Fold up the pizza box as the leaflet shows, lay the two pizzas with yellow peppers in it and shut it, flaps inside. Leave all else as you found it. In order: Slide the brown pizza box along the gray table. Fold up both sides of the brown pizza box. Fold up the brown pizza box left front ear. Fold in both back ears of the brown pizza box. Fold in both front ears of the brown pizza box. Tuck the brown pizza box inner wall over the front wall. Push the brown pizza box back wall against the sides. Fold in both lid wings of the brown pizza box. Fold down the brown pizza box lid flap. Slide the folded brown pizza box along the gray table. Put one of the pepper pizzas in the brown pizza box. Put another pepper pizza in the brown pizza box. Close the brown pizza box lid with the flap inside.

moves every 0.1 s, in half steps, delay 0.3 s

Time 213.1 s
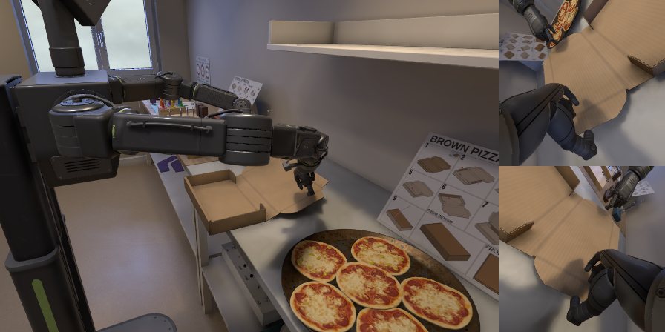C523 R543610452524596488480517596031t513509591i513570591m505536562r492534556l482533550e497542378 L508610531507596526442482580032t513491591i513430592m505464562r492466555l482467550e422543545

R498512494531500499500 L496512501480500477500
R499518491542502498500 L493518504473500467500
R499520491544502497500 L493518504473500463500
R499520491544502497500 L493520504473498463500
R499520491545500496500 L493520504472498466500
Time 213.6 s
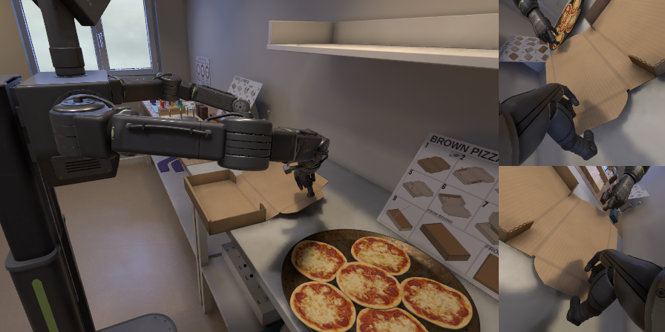C523 R543611452524597495480511597031t513509591i513570591m505536562r492534556l482533550e496544375 L508611531512597522441489580032t513491591i513430592m505464562r492466555l482467550e420545547

R501522490545500496500 L494522506472498466500
R501524490545502499500 L495524503471500467500
R498534494544502502500 L497534502469500468500
R496540501542502506500 L499540496468500471500
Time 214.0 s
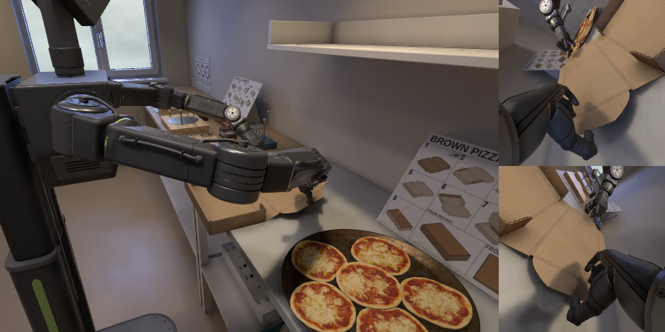C523 R543614452526595520480485597031t513509591i513570591m505536562r492534556l482533550e493554366 L508614531532595506441515580032t513491591i513430592m505464562r492466555l482467550e411555550

R489534517531502503500 L505534482477498479500
R485520529514500500500 L511520469489498491500
R484514530491500497500 L511514469509500506500
R489516519471500493500 L506516477524500518500
